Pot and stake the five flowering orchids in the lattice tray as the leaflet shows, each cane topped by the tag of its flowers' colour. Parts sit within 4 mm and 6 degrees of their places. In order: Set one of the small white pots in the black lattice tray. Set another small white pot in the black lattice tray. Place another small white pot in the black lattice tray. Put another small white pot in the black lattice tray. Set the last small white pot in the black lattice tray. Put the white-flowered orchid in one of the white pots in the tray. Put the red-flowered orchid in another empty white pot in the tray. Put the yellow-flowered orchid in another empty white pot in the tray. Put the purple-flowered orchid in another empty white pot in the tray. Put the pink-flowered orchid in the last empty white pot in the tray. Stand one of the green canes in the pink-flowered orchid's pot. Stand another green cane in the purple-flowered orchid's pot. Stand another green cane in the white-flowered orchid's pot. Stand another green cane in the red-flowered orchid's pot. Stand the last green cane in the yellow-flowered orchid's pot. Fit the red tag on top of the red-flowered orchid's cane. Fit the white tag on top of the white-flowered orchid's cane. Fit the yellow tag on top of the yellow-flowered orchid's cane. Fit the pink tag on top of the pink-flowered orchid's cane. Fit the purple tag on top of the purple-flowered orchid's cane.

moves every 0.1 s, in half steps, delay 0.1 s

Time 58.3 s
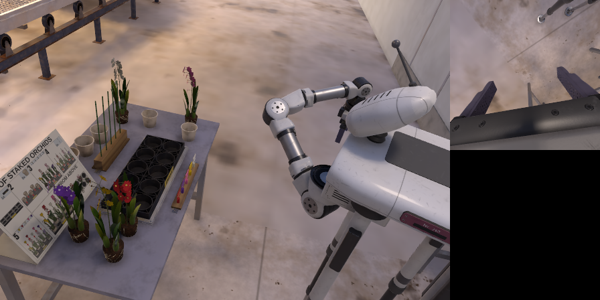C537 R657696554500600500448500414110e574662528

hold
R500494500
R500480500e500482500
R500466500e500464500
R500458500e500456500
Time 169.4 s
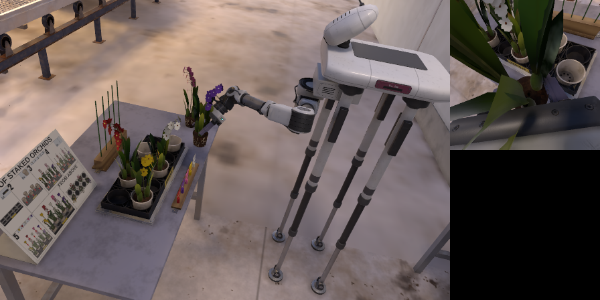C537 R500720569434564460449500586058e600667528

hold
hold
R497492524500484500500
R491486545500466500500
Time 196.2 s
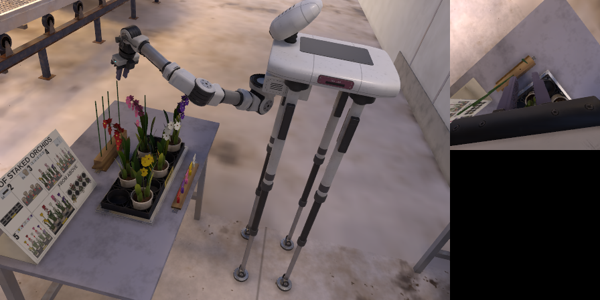C537 R408684604475594522564499577026e499664558

hold
hold
R500498498
hold
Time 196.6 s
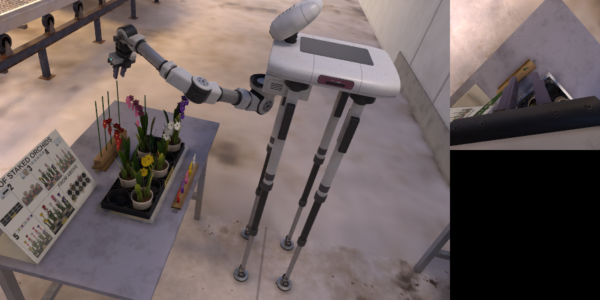C537 R407684605474594522565500576026e498664559

hold
R493524505
R485550511
R483566515500500498500
R483566515
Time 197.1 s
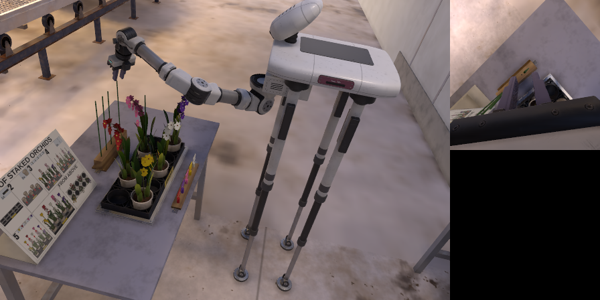C537 R405690607474594522565500576026e497668559

R485552513
R490538510500500500474
R494522507
R497512504
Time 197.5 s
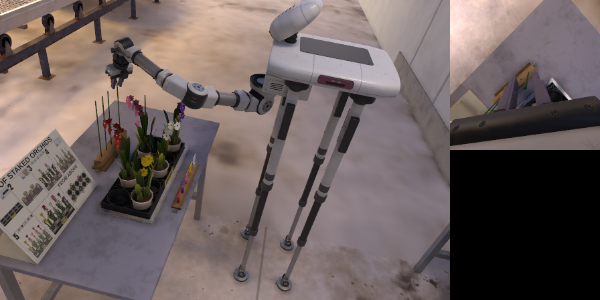C537 R402700609475594522565500576026e495672560

hold
hold
R500500500500500500500
hold
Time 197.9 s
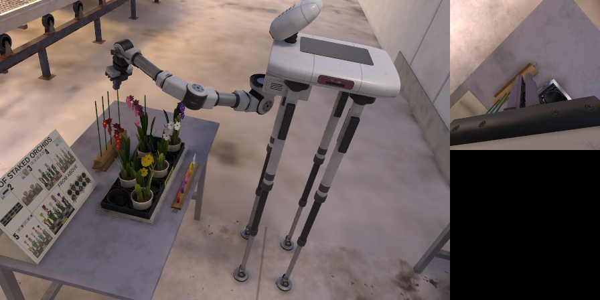C537 R402701609474594522565500576004e495673560

hold
hold
R500472500
R500444500
R502428502
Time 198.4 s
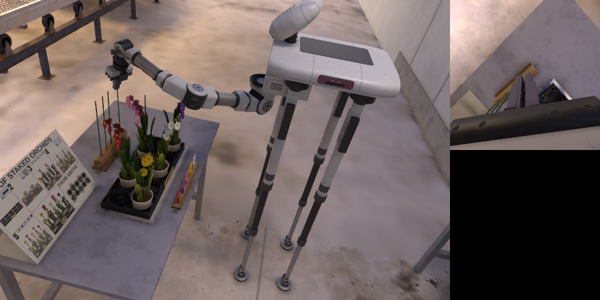C537 R402698609474594522565500576004e495670562

R506430501
R523436499502498498500
R544446493
R570456486500496500500
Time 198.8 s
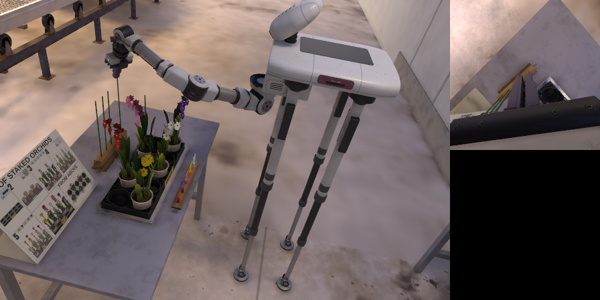C537 R404685609475594522565500576004e496664564

R589466484500494500500
R602474482500494498500e558496426
R608476481500494498500
R610476482500494498500
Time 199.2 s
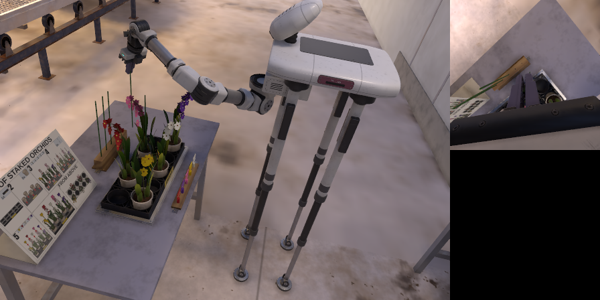C537 R421677606473594521562500579004e506661551

R610472482500494498500
R608466481500492498500
R604462481500490498500
R603468474500486498500
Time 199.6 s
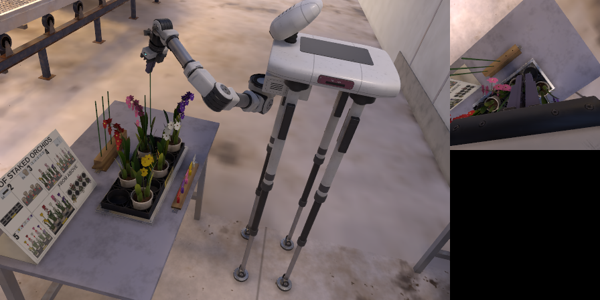C537 R446670602471594519557501582004e524658536

R600476470500482498500
R588492467500482498500
R569504471500484498500
R537506481500488498500
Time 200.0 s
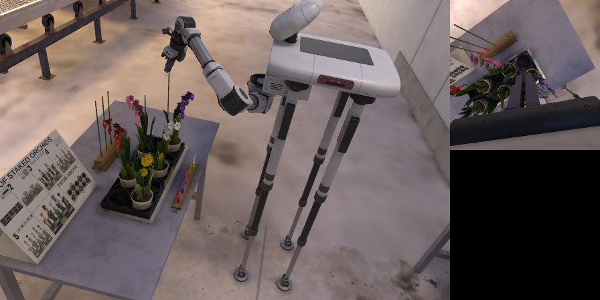C537 R464666597469594516548501588004e535656530

R512504492
hold
hold
R502528500
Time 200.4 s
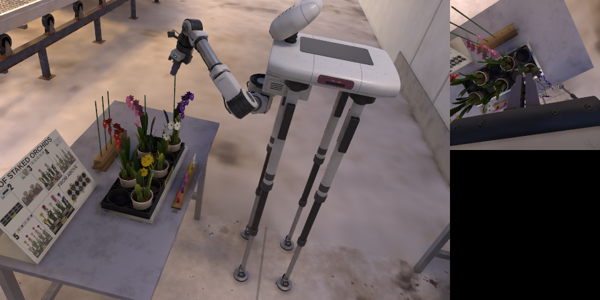C537 R469667594469594515543500590004e540657528

R502556500
R502574500
R502576500500500502500
R502576500
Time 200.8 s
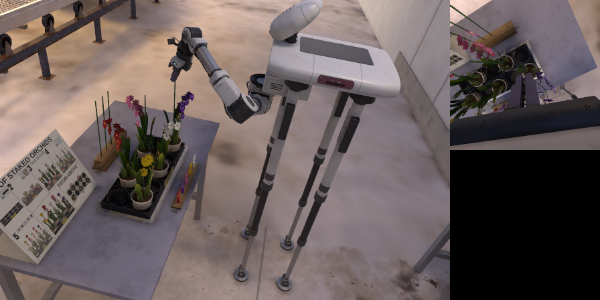C537 R469676594469594515543500590004e541662525

R502570500
R500558500
R500546498
R500532500
